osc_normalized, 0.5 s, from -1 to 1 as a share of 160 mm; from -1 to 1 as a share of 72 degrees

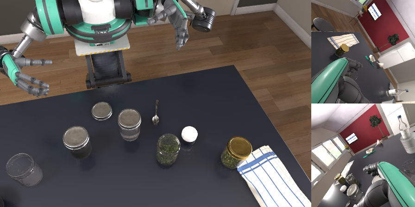R 472 -217 288, 12 94 -31, 99 -11 4, 96, tips 15 -12 123, 21 106 124, 4 106 125, -13 107 122, -28 104 102. L 486 176 404, 67 -72 -17, -66 -69 31, 96, tips 15 12 123, 21 -106 124, 4 -106 125, -13 -107 122, -28 -104 102. Camera 1085 -60 887, -56 21 -80, 28 96 6

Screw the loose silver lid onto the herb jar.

[-0.025, 0.321, -0.492, -0.380, -0.030, 0.104, -1.00, 0.000, 0.000, 0.000, 0.000, 0.000, 0.000, 0.000, 0.000, 0.000, 0.000, 0.000, 0.000, 0.000, 0.000, 0.000, 0.430, -0.040, -0.626, 0.097, -0.022, 0.108, -1.00, 0.000, 0.000, 0.000, 0.000, 0.000, 0.000, 0.000, 0.000, 0.000, 0.000, 0.000, 0.000, 0.000, 0.000, 0.000]
